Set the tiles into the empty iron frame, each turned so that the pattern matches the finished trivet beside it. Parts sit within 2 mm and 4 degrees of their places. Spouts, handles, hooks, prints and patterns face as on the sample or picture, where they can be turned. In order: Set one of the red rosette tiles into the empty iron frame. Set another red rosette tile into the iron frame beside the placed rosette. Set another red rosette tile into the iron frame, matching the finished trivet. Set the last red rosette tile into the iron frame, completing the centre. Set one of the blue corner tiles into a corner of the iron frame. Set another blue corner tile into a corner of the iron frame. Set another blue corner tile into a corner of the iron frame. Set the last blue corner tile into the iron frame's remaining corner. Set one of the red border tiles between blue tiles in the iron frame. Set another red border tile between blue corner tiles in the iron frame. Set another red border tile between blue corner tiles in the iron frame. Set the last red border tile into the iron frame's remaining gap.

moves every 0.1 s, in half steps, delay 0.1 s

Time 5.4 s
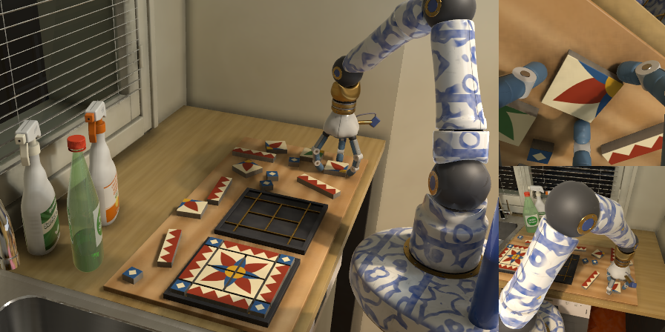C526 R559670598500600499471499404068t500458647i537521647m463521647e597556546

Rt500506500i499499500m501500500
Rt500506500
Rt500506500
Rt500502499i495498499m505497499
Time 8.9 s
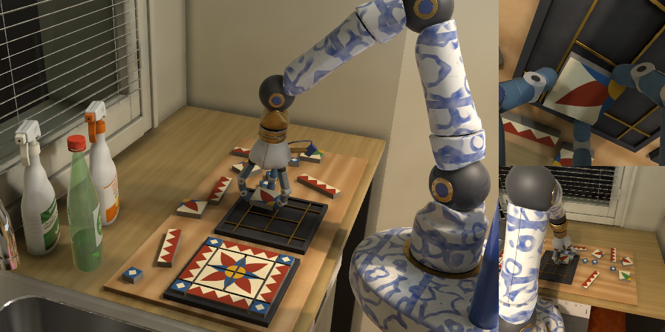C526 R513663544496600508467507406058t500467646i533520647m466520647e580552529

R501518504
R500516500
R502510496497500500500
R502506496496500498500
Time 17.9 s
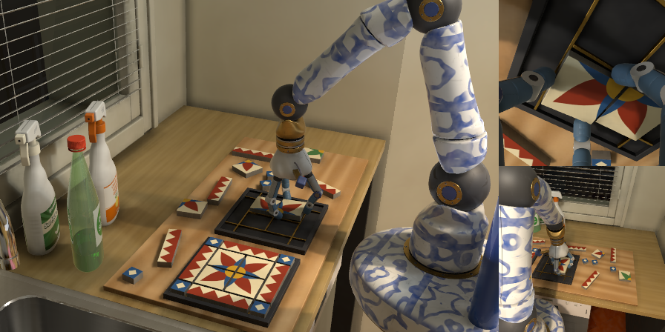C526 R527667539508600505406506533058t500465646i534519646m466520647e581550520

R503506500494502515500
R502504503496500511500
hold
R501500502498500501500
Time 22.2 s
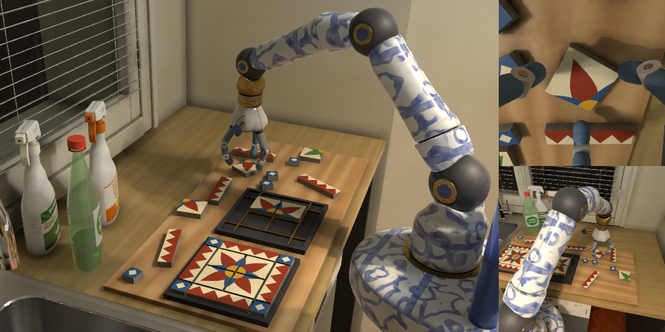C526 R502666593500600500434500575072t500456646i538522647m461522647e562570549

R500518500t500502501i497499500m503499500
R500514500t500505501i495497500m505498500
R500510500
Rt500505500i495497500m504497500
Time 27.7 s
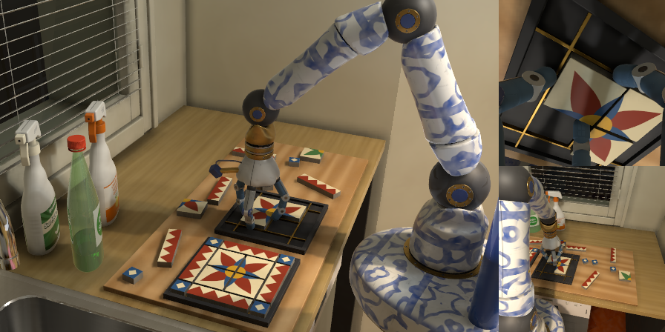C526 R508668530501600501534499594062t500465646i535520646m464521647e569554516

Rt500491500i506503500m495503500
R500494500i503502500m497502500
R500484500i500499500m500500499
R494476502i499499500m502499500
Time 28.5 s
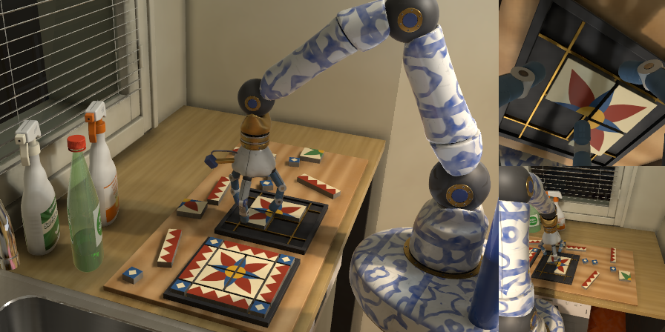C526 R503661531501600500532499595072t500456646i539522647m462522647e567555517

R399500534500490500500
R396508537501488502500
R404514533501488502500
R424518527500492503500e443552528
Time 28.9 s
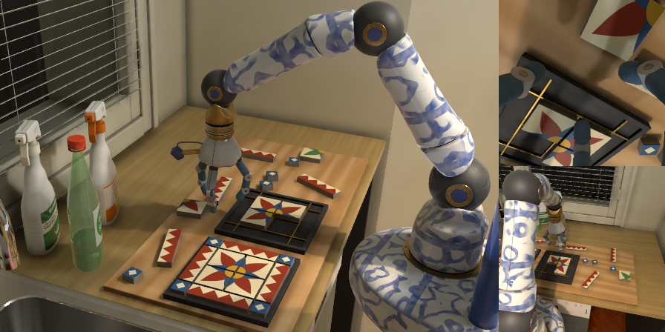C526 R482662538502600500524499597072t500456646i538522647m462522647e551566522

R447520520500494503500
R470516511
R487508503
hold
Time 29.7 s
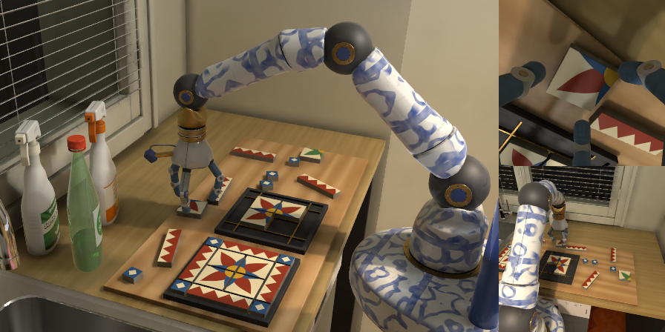C526 R472665541501600500521500598072t500456646i538522647m462522647e545572525

R500520500500498500500
R501518502t500503500i498498500m502498500
R501514502t500505500i496497500m504497500
R500508500i496497500m504497500
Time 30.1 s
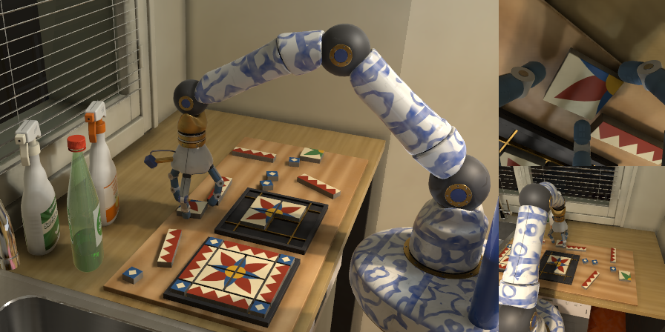C526 R472669541501600500520500598070t500457646i538522647m463522647e544573525

Rt500505500i495498500m505497500
Rt500505500i495498500m505497500
Rt500505500i499500500m501500500
Rt500505500
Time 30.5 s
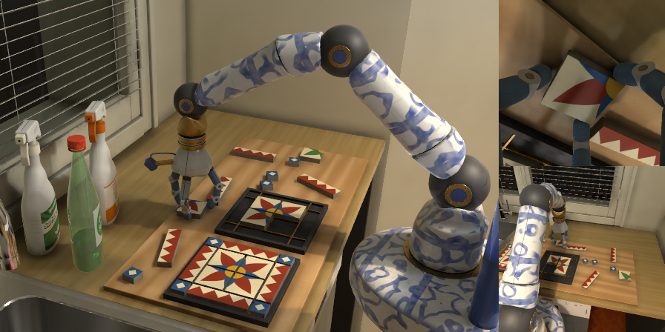C526 R472670541501600500520500598061t500463647i535520647m466519647e544573525

Rt500501500i497498499m504499499
Rt500504499i491495498m509495498
Rt500505498i488494497m512493497
Rm511494497
R500500500
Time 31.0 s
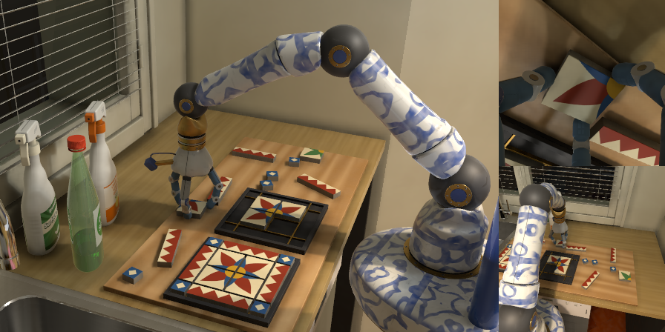C526 R472670541501600500520500598058t500465646i534519647m466518647e544573525

Ri490496498
Rm510496498
R500498500
R501488502
R503476500
R512464496500502500500
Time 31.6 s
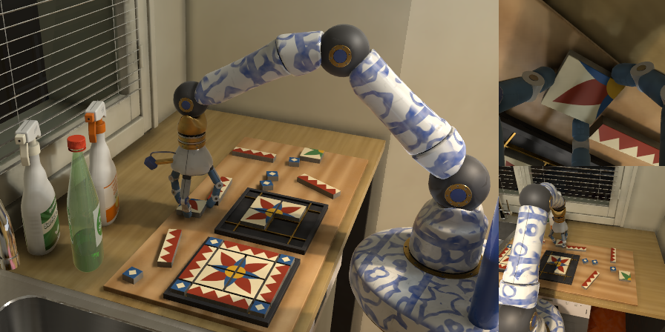C526 R472668542501600500520500598058t500465646i534519647m466518647e545572525

R525460490500502503500
R550460483499504506500
R575464476499506506500
R600476469498508507500
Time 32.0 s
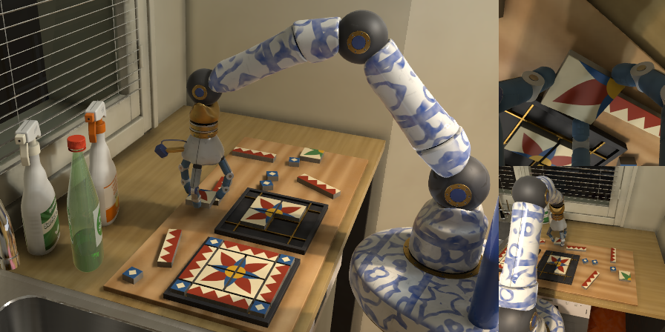C526 R482660538497600500523501597058t500465646i534519647m466518647e556562522

R614490463497508510500
R621500460497508510500i489497498m511497498
R621504460497508510500
R609508464496508508500
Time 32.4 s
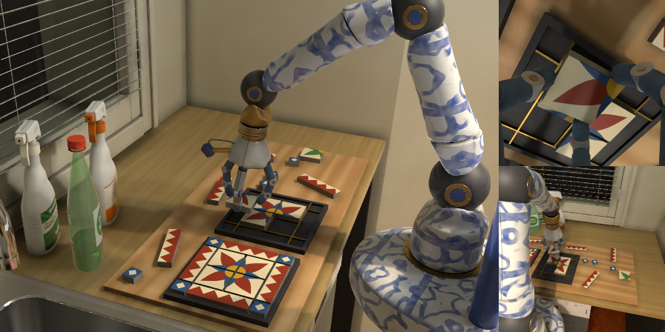C526 R507659530489599499529504596058t500466646i534519647m466519647e579550515

R594512471498506507500
R569514478498504504500
R546514484498504501500
R522508493
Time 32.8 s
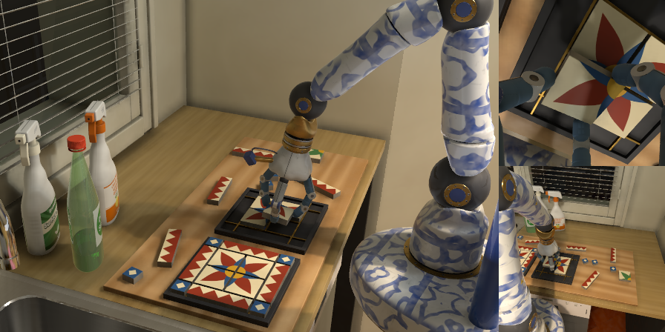C526 R522662525484599499532507594058t500466646i534519647m466519647e592547510

hold
R500500500
hold
hold
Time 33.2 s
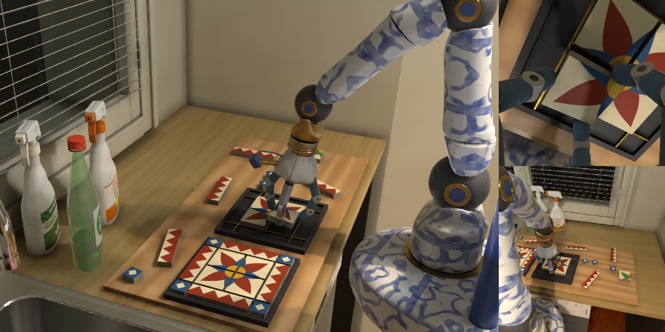C526 R523663525485599498532507594058t500466646i534519647m466519647e592547510

R500506500502500499500
R499514498
R499518498
R498516501
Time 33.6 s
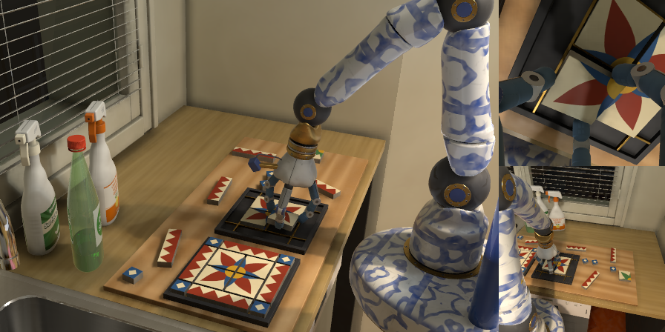C526 R523665525485599499532506594058t500466646i534519647m466519647e590547511

R502510503501500502500
R505504503
R503502500503500498500
R502502499506500495500
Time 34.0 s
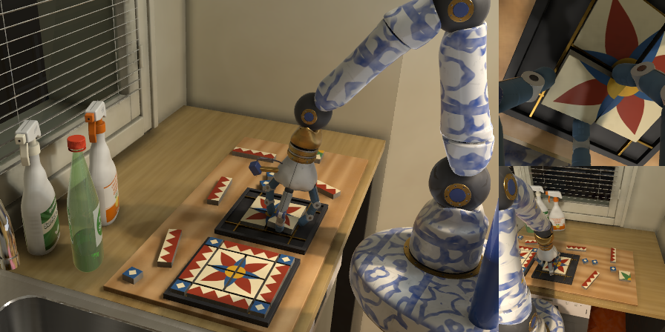C526 R523666525486599500533504594058t500466646i534519647m467519647e589547511

R499502498
hold
Rt500504499i489498497m511496497
hold
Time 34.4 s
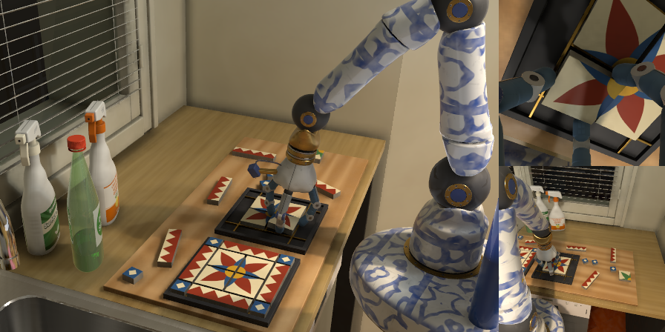C526 R523667525487599503532502595058t500466646i534519647m466519647e588547511

Rt500503499i491498498m508497498
Rt500501500i497499500m503499500
Rt500499500i501500500m499500500
R499500498t500499500m499501500
Rt500498500i502501500m499501500
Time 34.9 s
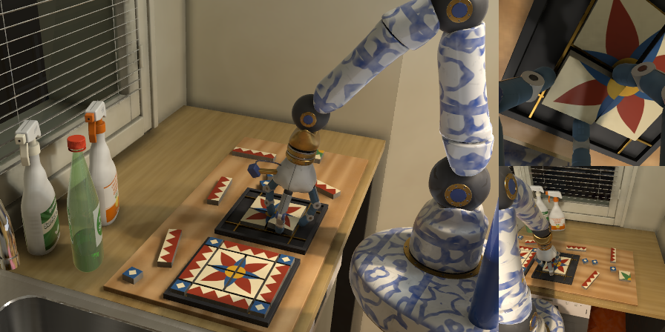C526 R523667525487599503532502595060t500465646i535520646m465519647e588547511

Rt500497500i502501500m498502500
Rt500493500i505503500m496503500
Rt500493500i506504500m497502499
Ri506504501
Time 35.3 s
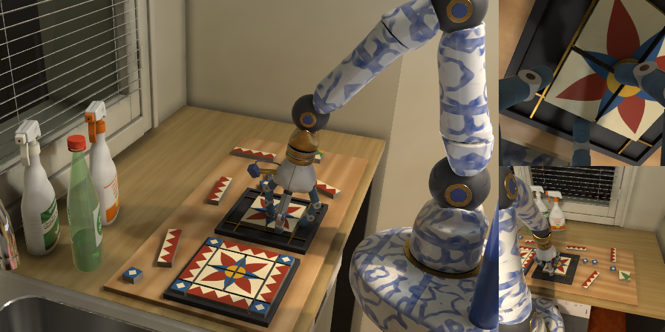C526 R523667525487599503532502595065t500462646i536520646m463521647e588547511

Ri503502501m500501500
Ri501500500
Rt500499501i499500500
hold
Ri499500500
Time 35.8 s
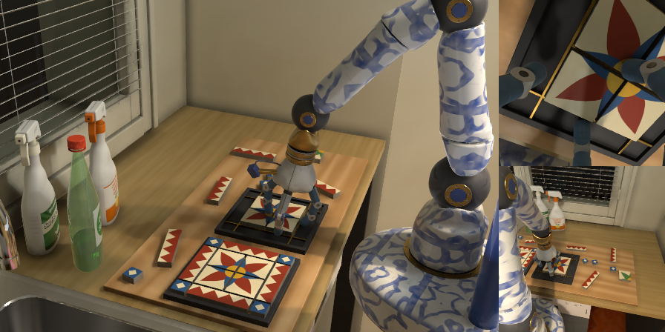C526 R523667525487599503532502595074t500457646i541523647m462522647e588547511

R500498500
R500490500i499499500
R500480503i499499500
R498472514500496500500i498499500
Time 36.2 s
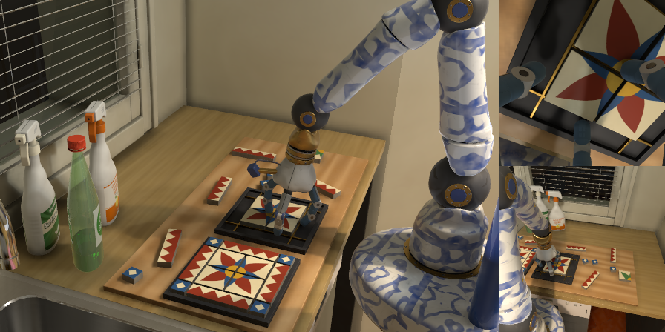C526 R523665525487599503532502595074t500456647i540523647m462522647e590547510

R498470530500494497500t500503500i498499500m502498500
R495478558499488496500t500509500i493496500m507495500
R493488587499480493500t500513500i490494500m511494500
R491494614499476493500t500513500i489494500m511494500
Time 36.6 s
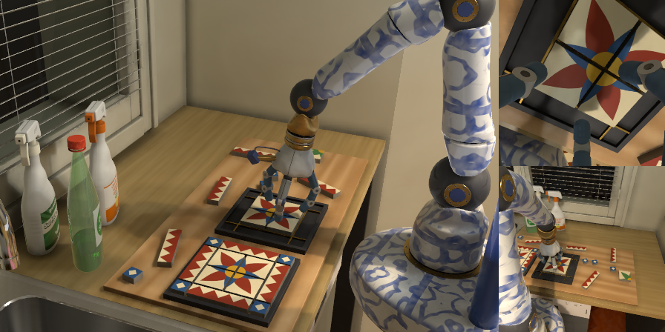C526 R522660534489599501526502597064t500461647i536521647m465520647e589547513

R489498631501472492500t500506500i490494500m505497500
R488504640501470489500t500504500i495497500m505497500
R490506638501470489500t500502499i499499499m502499499
R491508627502472493500t500506498i496498498m506496498
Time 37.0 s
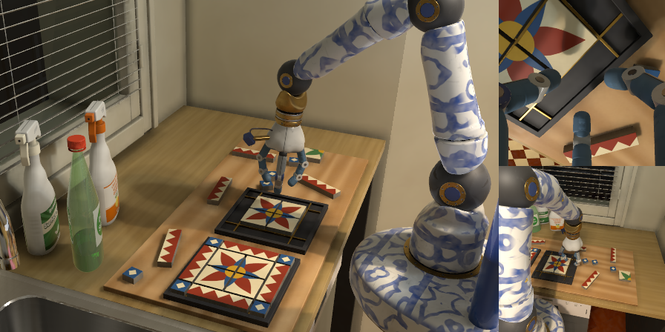C526 R520660557495600499508502600045t500470647i526515647m473516647e580551522

R494510607503476495500t500501500i498499500m502499500
R494518579503482495500
R494524551502488496500
R497516525
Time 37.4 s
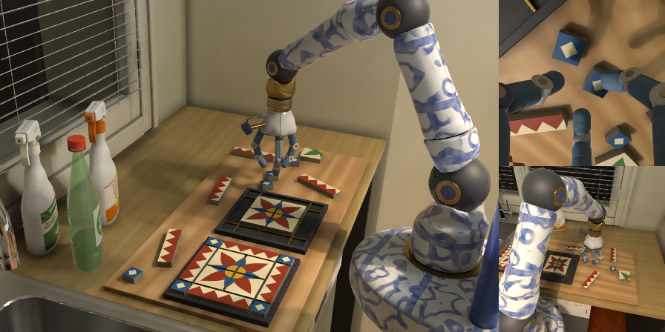C526 R518663582500600499490501599039t500473647i524514646m476514647e569559536

R501506507503498500500
hold
hold
hold
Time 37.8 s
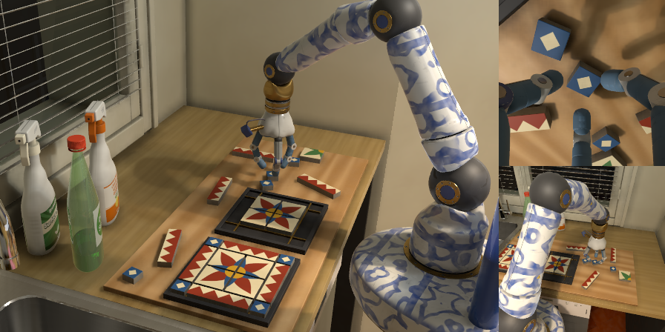C526 R518665584500600500488500599039t500472647i524514647m476514647e569559537

hold
R499508498
R500516500
R500520500
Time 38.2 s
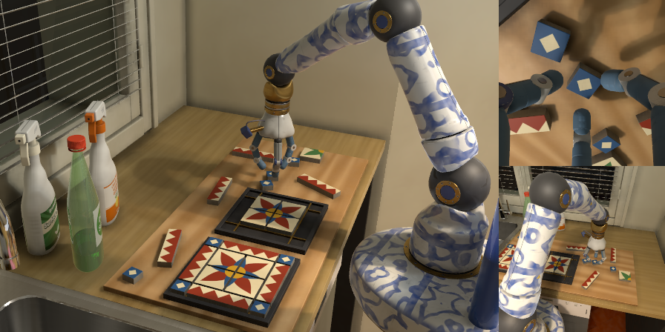C526 R518666583500600500488500599039t500472647i524514647m476514647e569559537

R500518500t500503500i497498500m503498500
R500514500t500505500i496497500m505497500
R500508500t500506500i495497500
R500504500t500505500i495497500m505497500
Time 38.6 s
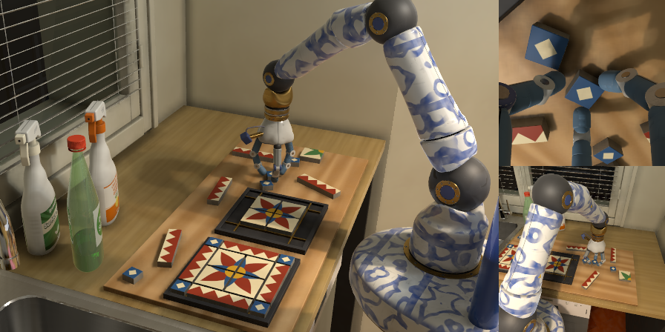C526 R518669583501600500488500599033t500476647i522512647m479512647e567561538

Rt500505500i499500500m501500500
Rt500505500
Rt500505500i500501499
Rt500501500i498499499m502499499
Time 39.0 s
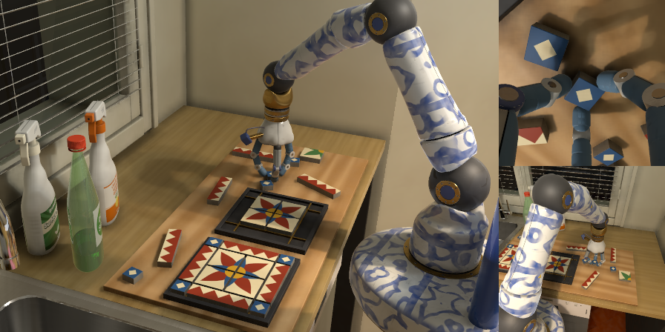C526 R518670583500600500488500599028t500482647i521512647m479512647e567561538

Rt500503498i493496497m507496497
Rt500504497i490494496m510494496
R500498500i491495497
Rm508496497
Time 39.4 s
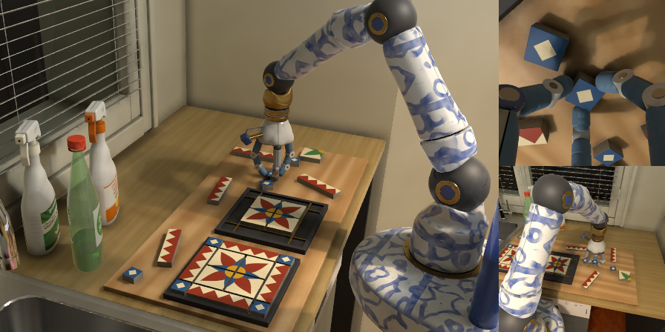C526 R518670583500600500488500599025t500483646i520510646m481510647e567561538

Ri492497497m508497497
hold
R500498500
R500488500
R499476498500502500500
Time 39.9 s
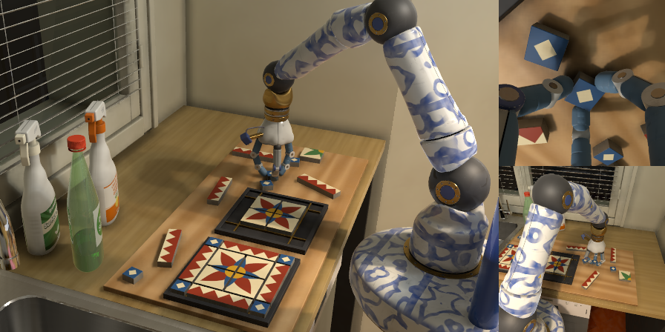C526 R518669583500600500488500599025t500483646i520510647m481510647e567561538

R497466490498506501500
R490462475495512504500
R477468452493524508500
R465480428492536509500
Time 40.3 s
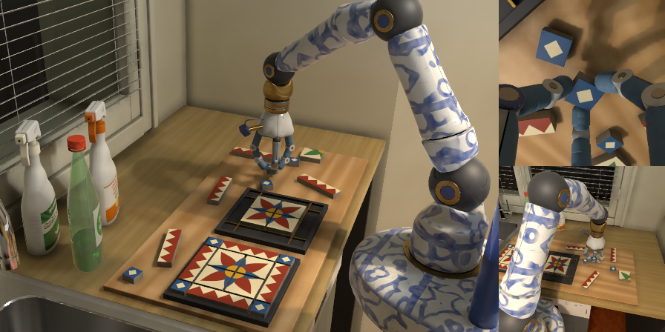C526 R516662580498600498495502600025t500483646i520510647m481510647e570557534

R460494414492544512500
R460504414492544512500
R469510432493534511500
R479512455496522508500
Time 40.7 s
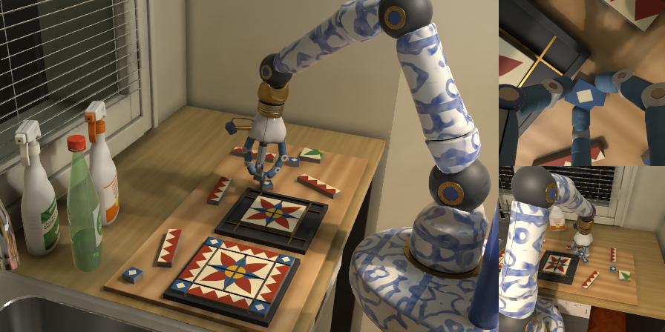C526 R508661563489599495525508597025t500483646i520510647m481510647e571555527

R490508477497512505500
hold
hold
hold
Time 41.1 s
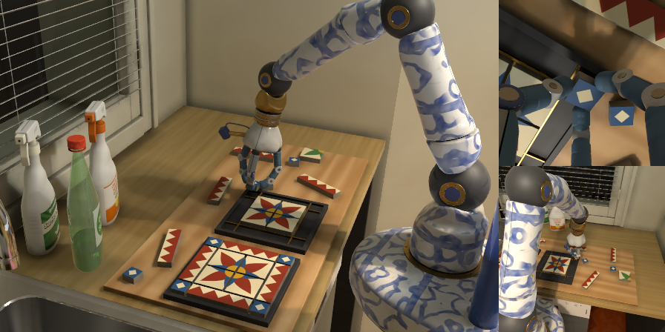C526 R506663558486599494532510594025t500483646i520510647m481510647e571554526

R500508500
R500516500499500498500i491498497m509498497
R500518500
R498516501e494506512
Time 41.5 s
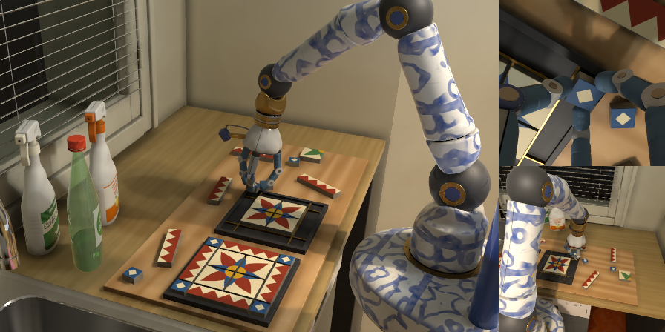C526 R506665558487599493532511594025t500483646i520511647m481510647e570555527

R501510502500502497500
R505504503504502492500
R499502498508500481500
R495504497512500473500
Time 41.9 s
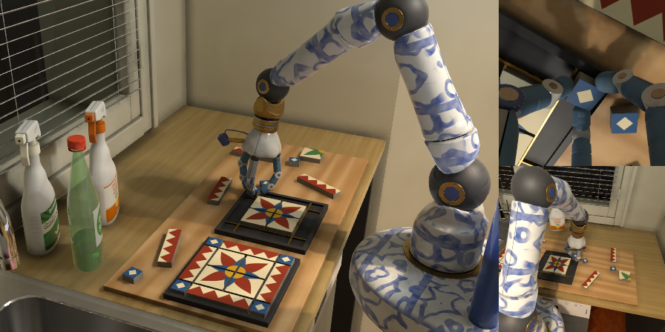C526 R507667559491599495533508594025t500483646i520511647m481511647e567557527

R494502499509502480500
R499500498
R502500499502500499500
R500500500
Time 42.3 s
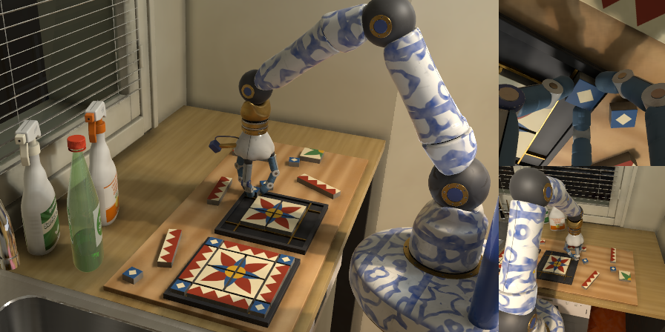C526 R506667558502600500534499594025t500483646i520511647m481511647e563558526

Rt500502499i493498497m507498497
R500500500t500501500i498499499m502499499
Rt500499500i501500500m499500500
R499500498t500499500i501501500m499501500
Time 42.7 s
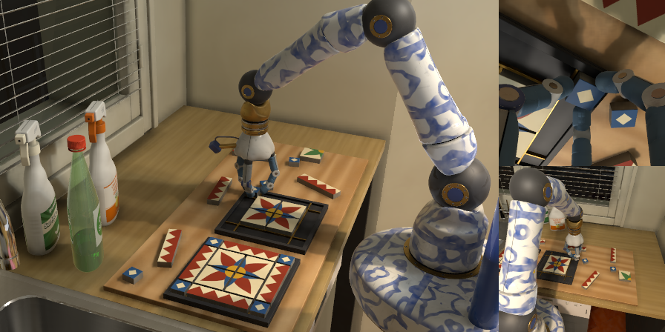C526 R506667558502600500534499594026t500483646i521511647m480511647e563558525

Rt500498500i502501500m499501500
Rt500497500i502502500m498502500
Rt500492500i505503500m495503500
Ri505504500m496502499
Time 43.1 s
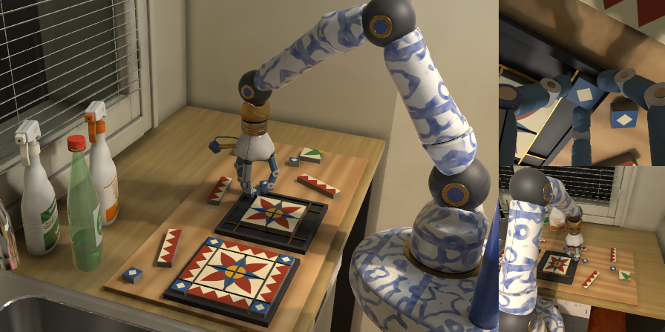C526 R506667558502600500534499594030t500481646i522512646m478512647e563558525

Rt500494500i505504500m498501499
R500492500i502502500
R501480502m501500500
R506472511500498500500i498499500
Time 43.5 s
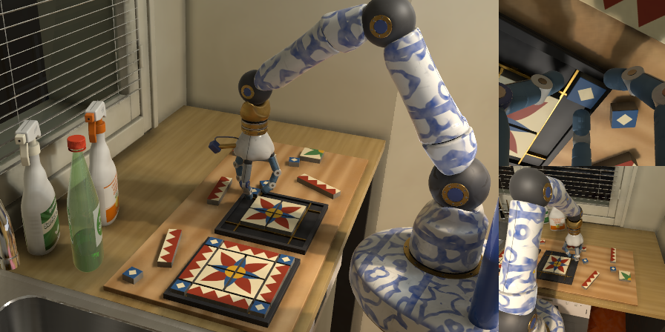C526 R506666558502600500534499594041t500473646i527516646m475514646e564558525

R513468523500496500500i497498500
R526474546500494500500
R539480568498490501500
R554488590498486501500
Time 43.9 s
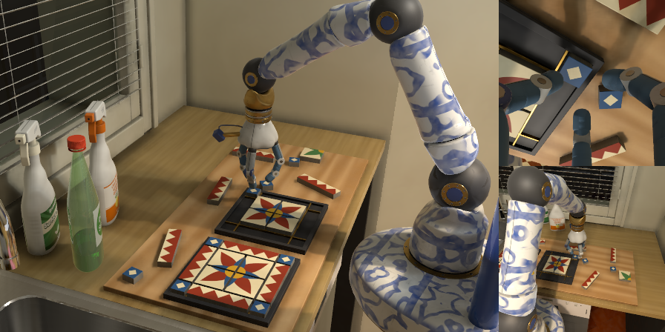C526 R510661565502600500530499595039t500473646i525514646m476514646e568556527

R562496604500484500500
R564504610501484502500
R563506608501486502500
R559512599500486500500
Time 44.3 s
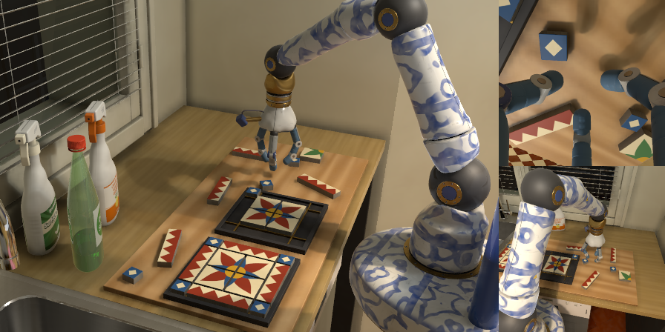C526 R522660587501600500519500598039t500473646i524514646m476514646e571558537

R549516584500488500500
R536518561500490500500
R524518540
R512512518
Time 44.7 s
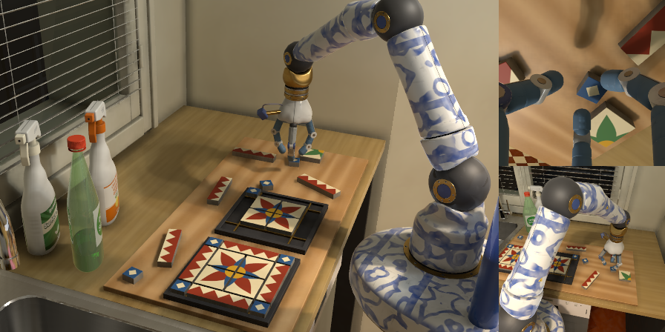C526 R531663602500600499512501599039t500473646i524514646m476514646e572561544

R503504508
hold
hold
R500508500
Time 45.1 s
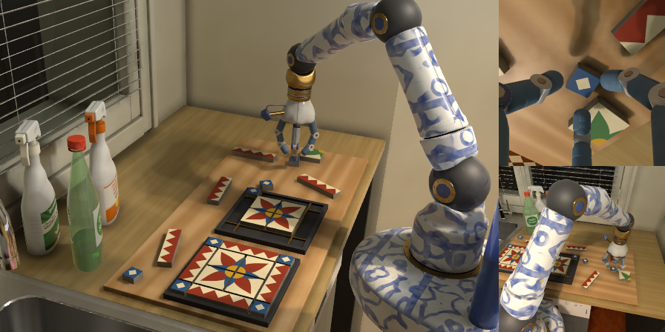C526 R532665605500600499511501599039t500473646i524514646m476514646e572562546

R502518499
R500520500
R499518498t500501500i498499500m502499500
R499514498500498500500t500504500i496498500m504498500
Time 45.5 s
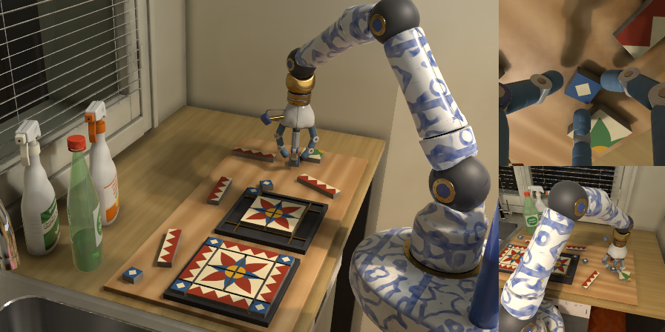C526 R532668605500600499511501599039t500473646i524514646m476514646e571563547

R500510500
Ri496498500m504498500
Rt500503500i499499500m504498500
Rt500503501i501500500m499500500
Rt500503501i500501500
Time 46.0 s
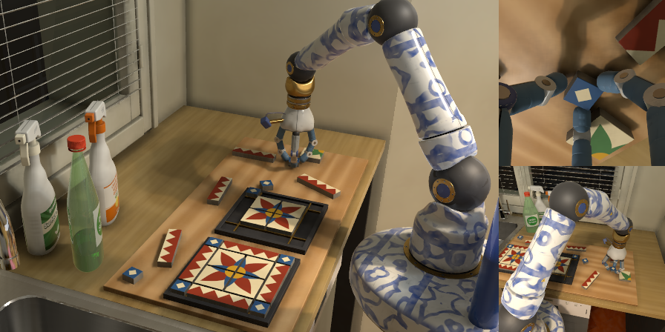C526 R532670605500600499510501599031t500477646i521512647m480512647e571564547

Rt500504501
Rt500505500
Rt500506500
Rt500506500
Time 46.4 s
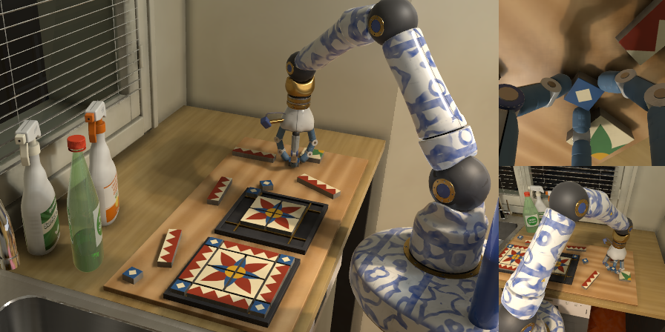C526 R532670605500600499510501599029t500482647i522513647m478512647e571564547

Rt500506500
Rt500506500
Rt500506499
Rt500506499
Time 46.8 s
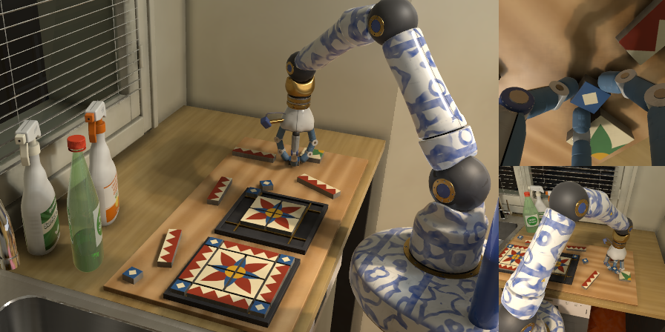C526 R532670605500600499510501599024t500489647i521513647m478512647e571564547

Ri499499500
Rt500503498i495496498m505497498
Rt500504497i492495497m508496497
hold
